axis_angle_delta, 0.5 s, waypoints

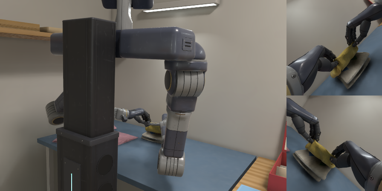R 552 143 101, 60 38 -71, 62 35 70, 0, tips 21 45 122, 22 61 127, 4 56 126, -13 50 122, -28 53 110. L 543 263 101, 62 -28 -73, -63 37 -68, 0, tips 18 -48 122, 21 -62 127, 4 -55 125, -12 -51 122, -28 -52 110. Base. Camera -581 -561 484, 78 60 -16, 61 -79 4

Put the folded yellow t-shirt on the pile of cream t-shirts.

right position: -1.7 -0.2 -1.7; rotation: -0.08 1.00 0.00 3.4; thumb: -0.4 1.0 -0.4; index: -0.1 -1.4 -0.5; middle: 0.0 -0.5 -0.2; ring: 0.0 0.0 0.0; little: 0.0 0.0 0.0
left position: -1.8 -0.1 -1.8; rotation: 0.03 1.00 0.00 3.7; thumb: -0.1 -1.0 -0.5; index: -0.1 1.5 -0.5; middle: 0.1 0.3 -0.2; ring: 0.0 0.0 0.0; little: 0.0 0.0 0.0
base: 0.0 0.0 0.0
